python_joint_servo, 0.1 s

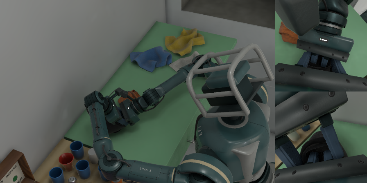R joints 71 39 -81 110 -143 38 -134, 547 -3 827, 63 62 -46, 69 -72 -3, 13. L joints 87 13 -79 64 113 -84 -82, 506 -41 849, -26 -48 -84, -75 65 -15, 52. Torso joints 221. Base. Camera -222 990 2174, 39 -62 -68, -88 -46 -8
right.servo_j([1.248, 0.673, -1.422, 1.913, -2.491, 0.660, -2.340])
right.gripper.move(0.013)
left.servo_j([1.522, 0.221, -1.383, 1.124, 1.980, -1.474, -1.426])
left.gripper.move(0.052)
torso.move(0.221)
base.move(0.000, 0.000, 0.000)

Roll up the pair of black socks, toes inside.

right.servo_j([1.249, 0.677, -1.421, 1.919, -2.491, 0.663, -2.338])
